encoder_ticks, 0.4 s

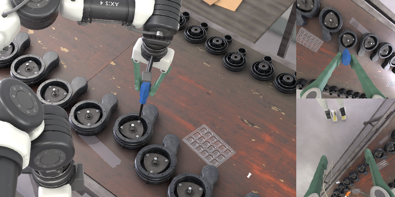R joints 157 -9 -92 87 -83 39 -172, 425 86 405, 0 0 -100, 0 100 0, 124. L joints -44 143 48 53 -81 27 164, 638 559 207, -9 8 -99, -88 46 11, 23. Torso joints 464. Camera 503 -343 1241, 10 64 -77, 99 -12 3
3829,1944,999,3036,1106,2497,90,124,1551,3676,2590,2655,1124,2356,3916,23,464

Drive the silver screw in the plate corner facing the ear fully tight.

3827,1944,998,3036,1107,2496,90,124,1554,3679,2578,2657,1131,2365,3920,0,465
